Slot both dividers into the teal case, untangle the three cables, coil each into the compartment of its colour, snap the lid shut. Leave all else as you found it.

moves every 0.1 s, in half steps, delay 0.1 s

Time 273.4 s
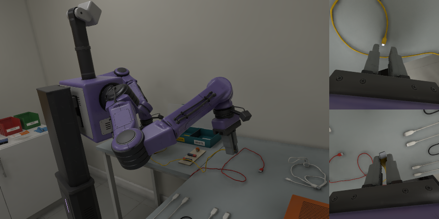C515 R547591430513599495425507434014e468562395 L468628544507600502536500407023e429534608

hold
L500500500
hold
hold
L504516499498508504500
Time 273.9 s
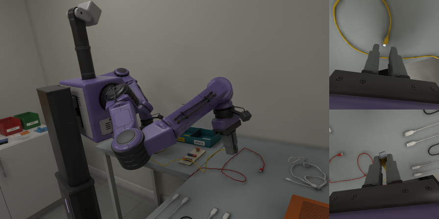C515 R547592430513599495425507434014e468562395 L468628545506600502539500408023e429534609

L508534497497514507500
L510548497495518511500
L510552497497516510500
L509552499497512507500
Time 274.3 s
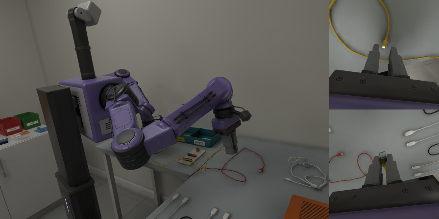C515 R547591430513599495425507434014e468562395 L469632545503600501534500406023e430537608

L503546498
L502532499
hold
hold
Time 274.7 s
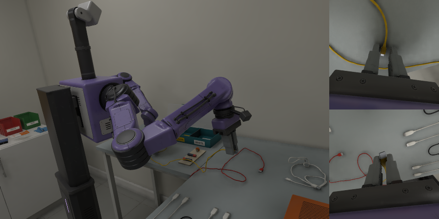C515 R547592430513599495425507434014e468562395 L470639544500600500530500404023e432541606

hold
hold
L500500500500500500478
hold
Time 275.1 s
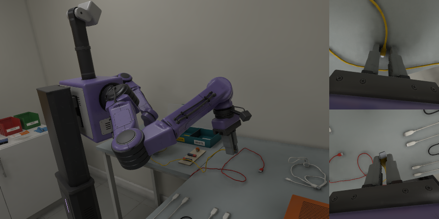C515 R547592430513599495425507434014e468562395 L470640544500600500529500404023e432542606

hold
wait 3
R505492476496504498500 L499500506500484500500
R509484451495508496500 L500500510500468500500
R514474421491512494500 L501500514500456500500
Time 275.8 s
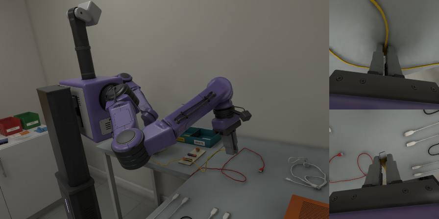C515 R547591429513599495425507434014e468562395 L470640544500600500531500405010e432542606

R517468401490516493500 L499500516500450500500
R519464390487518492500 L500500517500448500500e488504514
R521462386486520491500 L500500517500448500500
R521460383484520492500 L500500517500448500500
